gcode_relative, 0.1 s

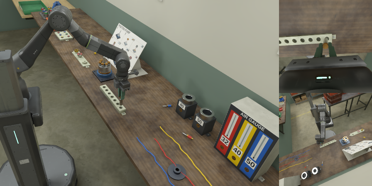R -158 -578 104, 0 0 -100, -98 -21 0, 19. Base. Camera -1176 -236 911, 74 -33 -58, -35 -93 8

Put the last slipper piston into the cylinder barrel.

G91 G1 X17.4 Y-4.4 Z8.6 A0.0 B0.0 C0.0 S0.2
